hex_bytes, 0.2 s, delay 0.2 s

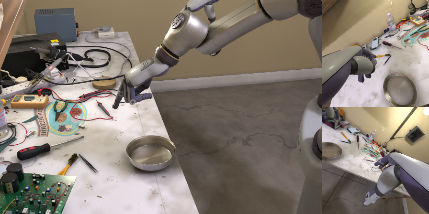R 126 431 1256, 0 100 0, -100 0 -3, 106, tips 16 -12 136, 28 115 137, 5 116 138, -18 116 134. L -53 521 925, -2 100 6, 97 1 24, 0, tips 32 -89 100, 29 -117 136, 6 -36 98, -11 -31 88. Camera 730, 0 50 87, 100 -1 0

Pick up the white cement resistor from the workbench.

8008008008008008000008008008008008008008008008008008008009F878D92B81082C754FED800800800800800800800800800800800800
